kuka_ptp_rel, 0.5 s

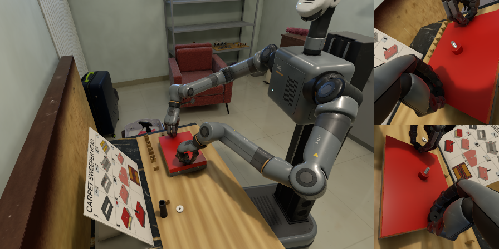R joints 34 49 -38 98 73 -60 -25, 594 -159 77, 0 -1 -100, 48 88 -1, 15, tips 16 29 124, 25 62 125, 6 60 124, -14 43 56. L joints 33 44 -54 113 30 -63 38, 551 63 78, 0 2 -100, -87 49 1, 16, tips 16 -32 122, 25 -64 124, 6 -63 124, -14 -42 56. Torso joints 632. Base. Camera 633 766 748, -10 -82 -56, -99 13 -3

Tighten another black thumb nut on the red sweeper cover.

R: PTP_REL {A1 -8.76, A2 -10.94, A3 -0.58, A4 7.47, A5 -51.61, A6 -13.58, A7 67.06}
R: GRIP(0.5)
L: PTP_REL {A1 14.38, A2 2.23, A3 -1.12, A4 -14.50, A5 54.99, A6 0.39, A7 -74.89}
L: GRIP(1.1)
SET_torso({t1 -1.4})
SET_base({forward 0.0, left 0.0, turn_left -0.05})
